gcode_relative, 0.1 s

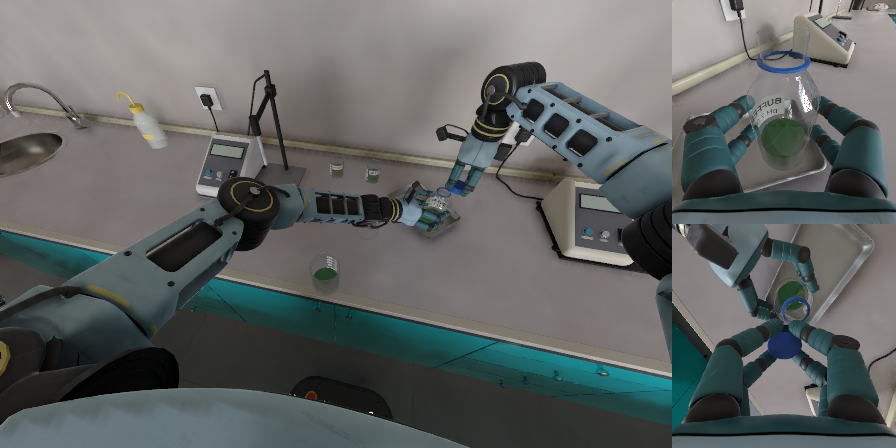R 608 -181 188, -1 0 -100, 96 -29 -1, 4, tips 20 -8 129, 19 12 130, -19 15 130, -19 -15 130. L 626 -161 78, 47 -84 -28, -87 -49 0, 59, tips 19 36 131, 19 -38 131, -19 -38 131, -19 38 131. Camera 130 16 579, 60 13 -79, 22 -98 0

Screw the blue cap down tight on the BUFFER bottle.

T1 G91 G1 X3.3 Y2.4 Z-4.1 A0.3 B0.1 C0.8 S0.0
T2 G91 G1 X-0.1 Y-0.5 Z-0.4 A0.0 B0.0 C0.0 S43.7
